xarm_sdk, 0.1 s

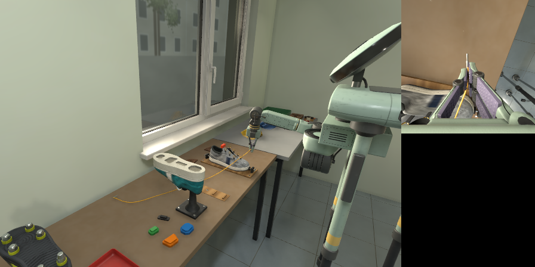R 632 -346 855, 5 -10 -99, -98 -22 -2, 2. Base. Camera 157 1003 1439, 51 -79 -33, -83 -55 3
arm.set_servo_cartesian([632.2, -346.1, 854.7, -178.6, -6.3, -77.7])
arm.set_gripper_position(11)
base.move(0.0, 0.0, 0.0)

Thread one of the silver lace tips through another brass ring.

arm.set_servo_cartesian([622.4, -375.6, 923.0, -179.6, -15.3, -60.8])
arm.set_gripper_position(0)
